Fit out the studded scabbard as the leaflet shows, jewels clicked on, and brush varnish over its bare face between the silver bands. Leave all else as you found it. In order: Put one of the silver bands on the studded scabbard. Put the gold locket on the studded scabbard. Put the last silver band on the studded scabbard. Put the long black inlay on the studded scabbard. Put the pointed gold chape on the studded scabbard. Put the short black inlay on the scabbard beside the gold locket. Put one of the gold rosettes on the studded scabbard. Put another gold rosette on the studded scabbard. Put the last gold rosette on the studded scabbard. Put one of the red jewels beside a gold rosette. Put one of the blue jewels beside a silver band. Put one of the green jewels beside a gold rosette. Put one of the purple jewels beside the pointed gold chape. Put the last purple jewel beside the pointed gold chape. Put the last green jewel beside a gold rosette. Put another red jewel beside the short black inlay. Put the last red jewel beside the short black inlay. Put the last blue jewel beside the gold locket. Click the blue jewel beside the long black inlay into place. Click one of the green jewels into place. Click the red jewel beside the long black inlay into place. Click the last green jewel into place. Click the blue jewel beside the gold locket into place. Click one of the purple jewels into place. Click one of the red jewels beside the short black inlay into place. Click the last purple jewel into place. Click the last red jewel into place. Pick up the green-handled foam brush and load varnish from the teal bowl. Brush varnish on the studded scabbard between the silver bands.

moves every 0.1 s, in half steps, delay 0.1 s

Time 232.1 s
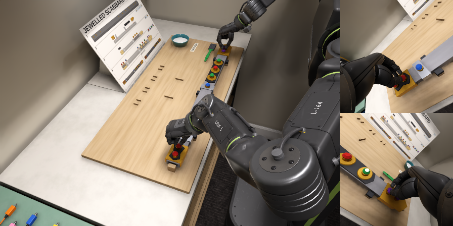C545 R554664515500600500407500536004t513531605i520547606m505548605r492534556l482533550e635586540 L502663380500600500594500465004t513469604i520453605m505453605r492466556l482468550e542589305

R502518499 L502518499
R504518499 L502518499
R504520499t499500500 L502518499
L502518499t500497499i499501499m500502499r500500499l500499500
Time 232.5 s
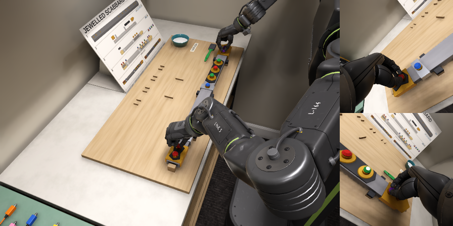C545 R553666515499600501406499535005t513531605i520547606m505549605r492534556l482533550e633587540 L501665380499600500594501465005t513470604i520453605m505452605r492466556l482468550e541590305

Rm500497500 L502514499t501493498i499503499m500504499r500500498l500499499
R502502499 L504500499r500500497l500500498
R503488501 L500486496l500500498
R509474518t499501500m500496500 L495476481
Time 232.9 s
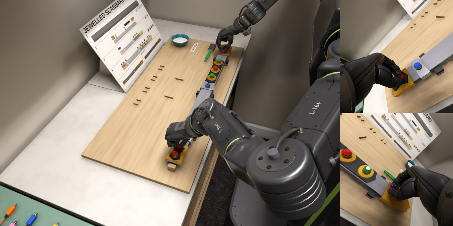C545 R553666515499600501406499535006t513530605i520547606m505550605r492534556l482533550e633587540 L502665380499600500594501465004t513469604i520453605m505451605r492466554l482467549e541590305

R516464537 L487470462t500495499m499505498r500499499
R522470541498498501500m500499500 L487476456t499504502i501498501m500498501r500500502l500500501
R521482537m500501500 L491486461t499505502r500500502
R511494524t501500500 L493496477
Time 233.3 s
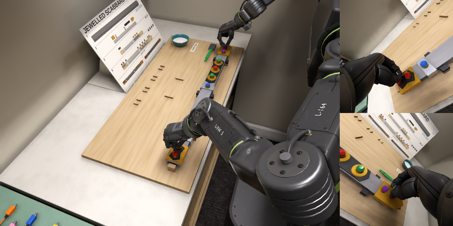C545 R555662519500600500406500535003t512531605i520547606m505546605r492534556l482533550e640586539 L500662376500600500594500465000t513465603i519454605m505455604r492466553l482467548e546588302

L496500489i500499500r500500501l500500501
hold
hold
hold
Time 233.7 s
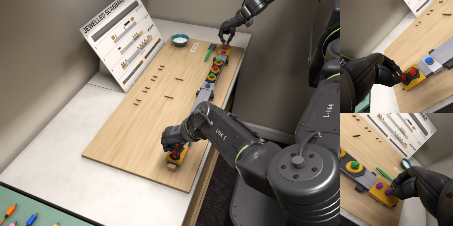C545 R556662522500600499406500535003t513531605i520547606m505547605r492534556l482533550e643586538 L499661373500600500594500465004t512469605i520453605m505452605r492466555l482467549e548588300

R504498499
hold
R502504499 L502502499
R504514499 L502508499502500499500
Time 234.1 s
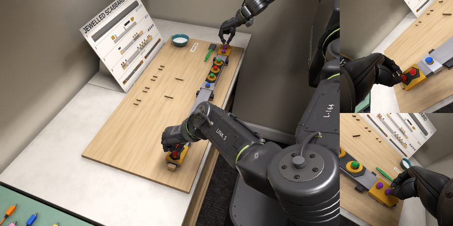C545 R556661522500600500406500535003t513531605i520547606m505547605r492534556l482533550e643585538 L499661373500600500594500465004t512469605i520452605m505452605r492466555l482467549e548588300

R504522499502502499500 L501514497
R504524499 L501520497
R501522497 L502520499
R501520497 L502520499
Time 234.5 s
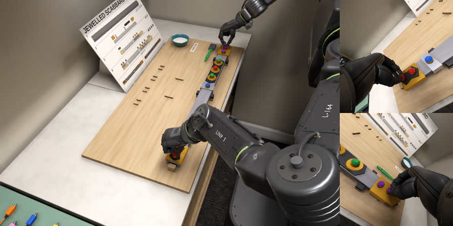C545 R557664522500600500406500535004t513531605i520547606m505547605r492534556l482533550e641586539 L499663373500600500594500465004t512469605i520452605m505452605r492466555l482467549e547588301

R502518499 L502518499
R504520499m500501501 L502518499
R503520497 L502518499499500498500m500501500
R503520497
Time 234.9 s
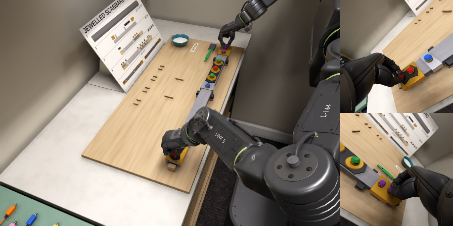C545 R556666522499600501406499535004t513531605i520547606m505547604r492534556l482533550e640586539 L499665373499600501594501465005t512469605i520452605m505451605r492466555l482467549e547589301

R503510497t499501500m501501502 L503508501m500502501
R503496497m501501503 L503494501
R503482497 L503482501
R503470497 L502474499t501498499
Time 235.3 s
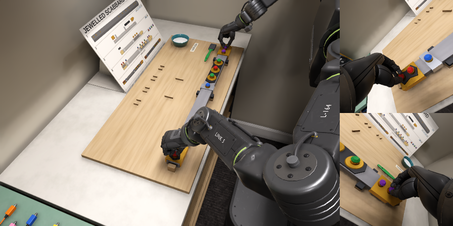C545 R556666522500600501407499536005t513531605i520548606m505548604r492534556l482533550e640586539 L499665373500600500594500465005t512470605i520452605m505451605r492466555l482467549e547589301

R503466497 L504472499
Rm500499500 Lt500499500
Rt501500500m500499499 Lt500501500
L500498500m500499499
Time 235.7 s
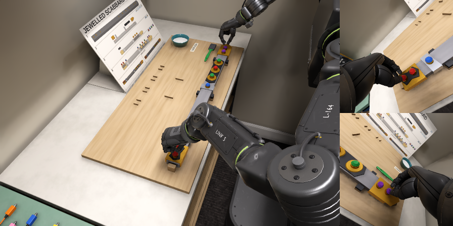C545 R557662522500600501407500536004t512531605i520548606m506548607r492534556l482533550e643586538 L499662373500600500594500465003t513468604i520452605m505453606r492466555l482467549e548588300

hold
Lm500499500
hold
Rt500495501i500506501m499498498
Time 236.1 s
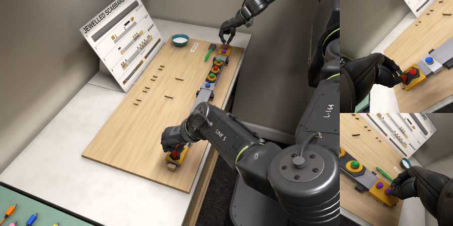C545 R557662522500600500406500535004t513531605i520548606m506547606r492534556l482533550e643586538 L499662373501600500594500465004t513469604i520452605m505452605r492466555l482467549e548588300

Rt499483502i499520502m499490487
Rt500469501i497531501m499486471
Rt500465498i494533497m499492465
Rt500474496i494523496m501500473
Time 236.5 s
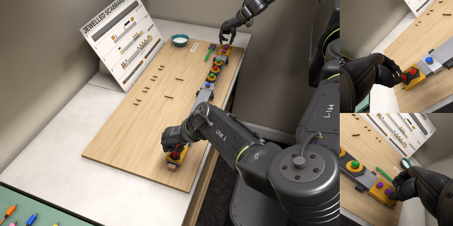C545 R557661522500600500406500535024t512516607i520566608m504537591r492534556l482533550e643586538 L499661373500600500594500465004t513469604i520452605m505452605r492466555l482467549e548588300

Rt500486497i495511497
Rm501501495
Rm500500498
R500498500t500507501i500498501
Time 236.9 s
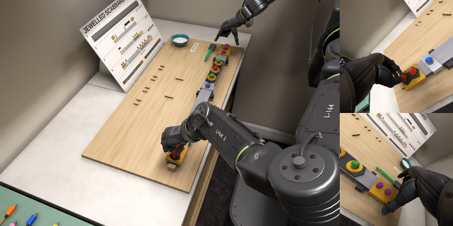C545 R557661522500600500406500535060t513490603i513588604m505536563r492534556l482533550e643586538 L499662373500600500594500465004t513469604i520452605m505452605r492466555l482467549e548588300

R496496500498500501500t500510499i500493501
R491494499496500501500t500512494i500488495
R478496500494500502500t500512488i500488491
R466498500491500504500t500510488i500489487
R456498502490500506500t501511492i501490491
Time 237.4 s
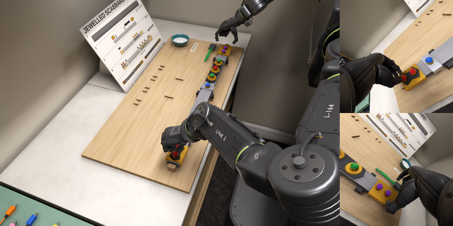C545 R555661522500600499406500535039t513504598i513575600m505536563r492534556l482533550e642586539 L499662373500600500594500465004t513469604i520452605m505452605r492466555l482467550e548588300

R451498502488500507500t501511496i501490495
R449498500486500508500t500507500i500496500
R447500501485502506500t500505499i501494499m500500499r500500499l500500499e451492506
R449506500485502506500t500498500i500498500m501500500l501500500
